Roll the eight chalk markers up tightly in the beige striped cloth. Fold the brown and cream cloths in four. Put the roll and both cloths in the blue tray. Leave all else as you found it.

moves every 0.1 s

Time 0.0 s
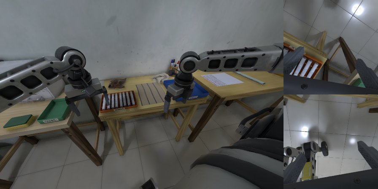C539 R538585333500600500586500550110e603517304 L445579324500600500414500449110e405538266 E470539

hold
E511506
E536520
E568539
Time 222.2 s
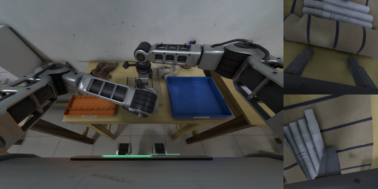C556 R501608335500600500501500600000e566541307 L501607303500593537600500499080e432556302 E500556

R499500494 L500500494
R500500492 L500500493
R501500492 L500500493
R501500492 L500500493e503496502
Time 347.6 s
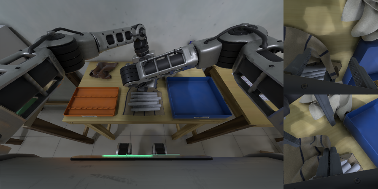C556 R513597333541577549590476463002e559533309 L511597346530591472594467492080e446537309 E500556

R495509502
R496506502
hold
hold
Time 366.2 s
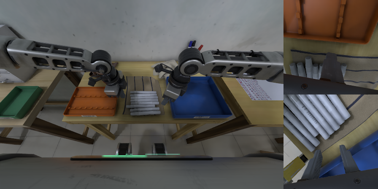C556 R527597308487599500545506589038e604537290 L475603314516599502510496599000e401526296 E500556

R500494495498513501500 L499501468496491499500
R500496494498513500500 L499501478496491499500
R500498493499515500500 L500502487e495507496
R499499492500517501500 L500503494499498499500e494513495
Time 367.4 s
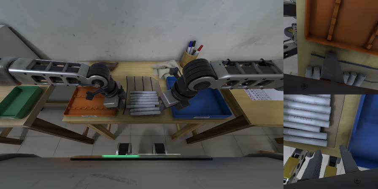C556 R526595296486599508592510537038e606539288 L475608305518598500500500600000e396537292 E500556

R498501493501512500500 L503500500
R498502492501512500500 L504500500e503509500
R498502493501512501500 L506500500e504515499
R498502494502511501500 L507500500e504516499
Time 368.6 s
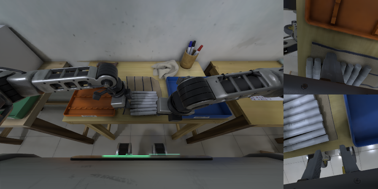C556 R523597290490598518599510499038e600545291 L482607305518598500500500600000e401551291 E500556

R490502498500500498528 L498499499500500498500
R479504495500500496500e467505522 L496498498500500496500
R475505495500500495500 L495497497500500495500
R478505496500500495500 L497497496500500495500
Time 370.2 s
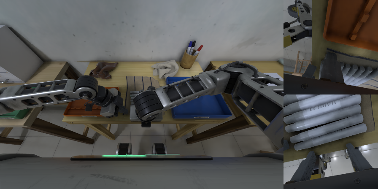C556 R503607288500598518600500499066e571554302 L481608297545589500500500600000e387553276 E500556

R500502501 L500503500
R500501501 L500503500499500500500
hold
hold
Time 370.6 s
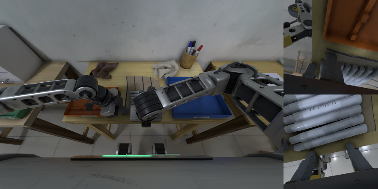C556 R503608288500598518600500499066e571554302 L481608297546589500500500600000e387553276 E500556

L500503500500500500500
hold
R500500503
R500500505
R500500506
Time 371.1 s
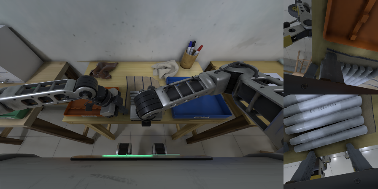C556 R503608289500598518600500499066e572554302 L481608297546589500501500600000e387553275 E500556

R500500506
R500500506
R500500506
R500500506
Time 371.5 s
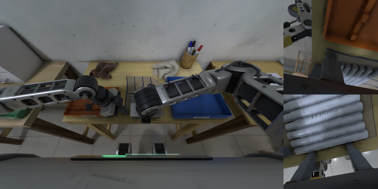C556 R503608292500598518600500499066e572553302 L481608297546589500501500600000e387553275 E500556

R500500506
R500500505
R500500505
R500500506
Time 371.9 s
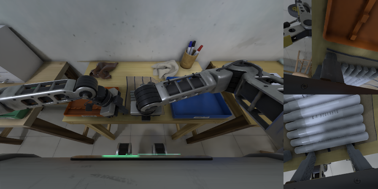C556 R503608294500598518600500499066e573553302 L481608297546589500501500600000e387553275 E500556

R500500506
R500500506
R500500506
R500500506
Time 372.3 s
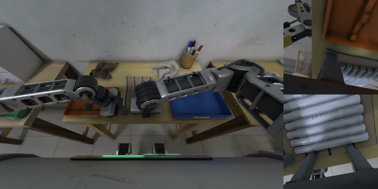C556 R503608296500598518600500499066e574552302 L481608297546589500501500600000e387553275 E500556

R500500506
hold
hold
hold
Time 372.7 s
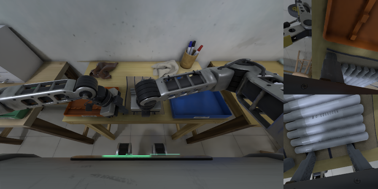C556 R503608298500598518600500499066e574552302 L481608297546589500501500600000e387553275 E500556

hold
hold
R504499498498500500461e504496500
R507498495497500500500
R509499495496500500500
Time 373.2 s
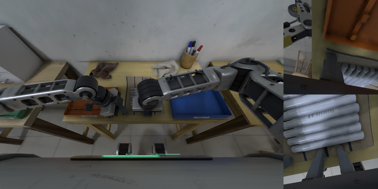C556 R505607297500599515600500499027e575551302 L481608297546589500501500600000e387553275 E500556

R510500496496500500500
R514500498496500500500
R516500499495500500500
R519500500494500500500
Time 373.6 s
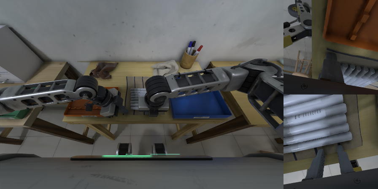C556 R511607296500600508600500499027e582550300 L481608297546589500501500600000e387553275 E500556

R520500501494500500500
R516500501495500500500
R511501500495500500500
R506502500
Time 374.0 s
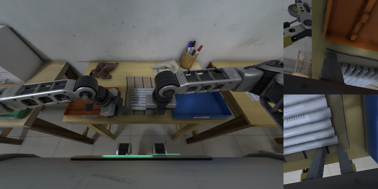C556 R517608296500600500600500499027e589549297 L481608297546589500501500600000e387553275 E500556

R503503500
R500505500
R500505500
R500503500
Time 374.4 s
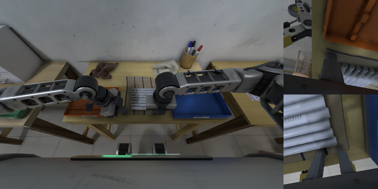C556 R518609296500600500600500499027e590550296 L481608297546589500501500600000e387553275 E500556

hold
hold
hold
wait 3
R500502500499500500497
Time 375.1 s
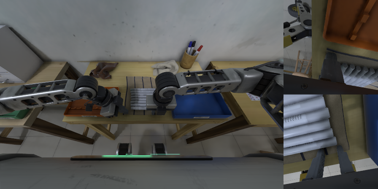C556 R518609296500600501600500499027e590550296 L481608297546589500501500600000e387553275 E500556

hold
R500502500500500500497
hold
R500502500500500500497
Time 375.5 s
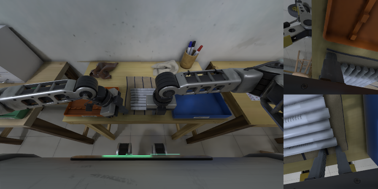C556 R518609296500600500600500499019e590550296 L481608297546589500501500600000e387553276 E500556

hold
R500502500500500500497
hold
R500502500500500500497
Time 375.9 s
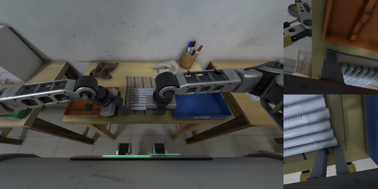C556 R518609296500600501600500499016e590550296 L481608297546589500501500600000e387553276 E500556

hold
R501502500499500500497
hold
R501502500500500499497
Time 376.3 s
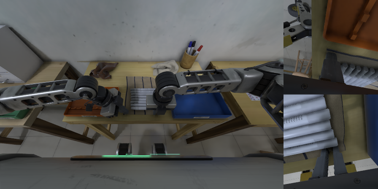C556 R517609296499600500600501499009e590550296 L481608297546589500501500600000e387553276 E500556

hold
R501502499500500499497
hold
hold
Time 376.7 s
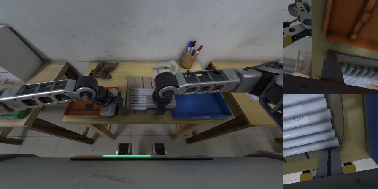C556 R517609296500600501600500499003e589550296 L481608297547589500501500600000e387553275 E500556

hold
R502502499499500500500
hold
hold
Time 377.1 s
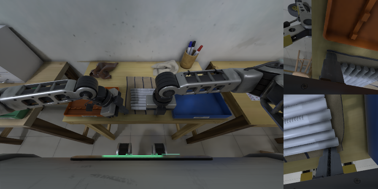C556 R517609296499600500600501499003e590550296 L481608297547588500501500600000e387553275 E500556

hold
hold
hold
hold
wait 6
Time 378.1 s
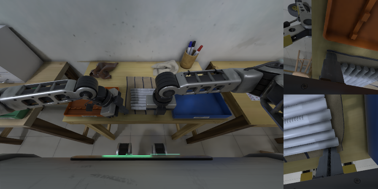C556 R517609296499600500600501499003e590550296 L481608297547588500501500600000e387553275 E500556

hold
hold
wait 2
R501500499500500503500 L497500500
R501499499500500507500 L497496500
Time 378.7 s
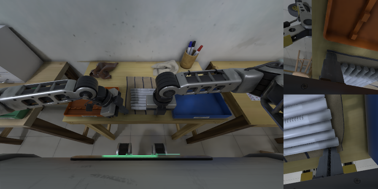C556 R517609296497600500600503499003e591550296 L481608297546589500501500600000e387553275 E500556

R500499500499500509500 L498494500
R499498500500500509500 L499495500500501501500
R499498500500500507495 L500498500502507503500
R500499500500500505500 L502499500505513504500
